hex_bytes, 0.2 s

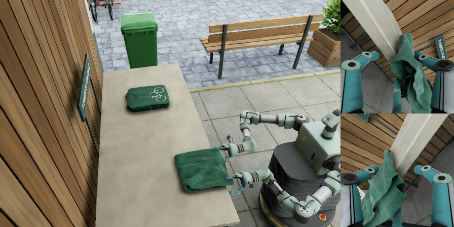R 256 1330 1115, -98 9 -16, 9 100 2, 88, tips 0 -53 146, 43 25 146, -46 26 147. L 294 1327 882, -98 8 -17, -8 -100 -2, 88, tips 0 51 147, 46 -27 147, -46 -26 147. Base. Camera 2117, -2 65 76, 100 4 0

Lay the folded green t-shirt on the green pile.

7EF7E37FD80080080071E80081F8007EF7F080081C7F08007EB8197FD8008008007018007D68007DC81180081C81C800800800800
